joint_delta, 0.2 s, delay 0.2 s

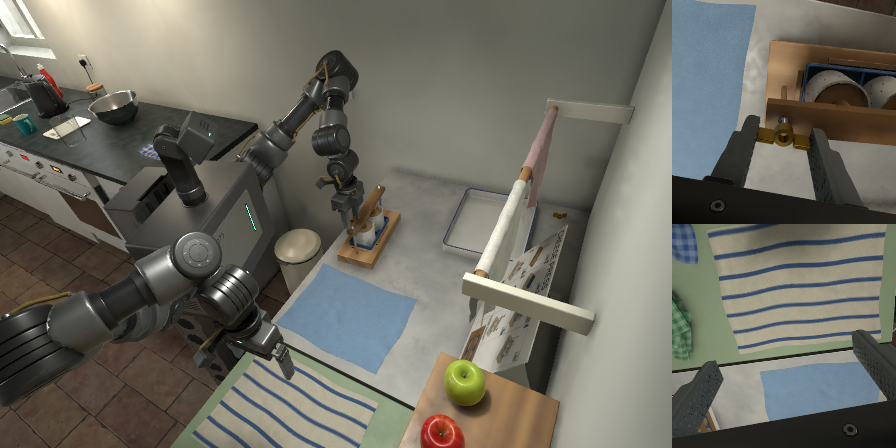R joints 160 46 -127 130 -76 45 85, 360 -331 332, 0 0 -100, -98 18 0, 110. L joints 133 36 -122 141 -61 19 172, 369 245 187, 0 0 -100, 31 95 0, 41. Torso joints 671. Base. Camera 710 -655 1026, -30 69 -66, 95 28 -14

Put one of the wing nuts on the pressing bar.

L495499501502500495484495 B500500500
